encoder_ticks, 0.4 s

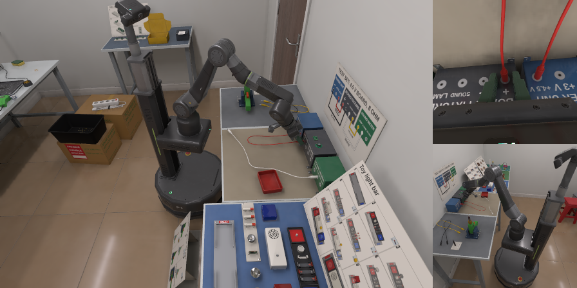R joints 13 42 69 23 40 -41, 713 -161 850, 54 13 -83, -23 97 0, 26. Torso joints 304. Base. Camera 562 -1129 1699, -21 70 -68, 97 23 -6
2201,2527,2833,2309,2506,1587,26,304,0,0,2048

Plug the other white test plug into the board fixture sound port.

2221,2482,2853,2335,2554,1523,26,304,0,0,2048
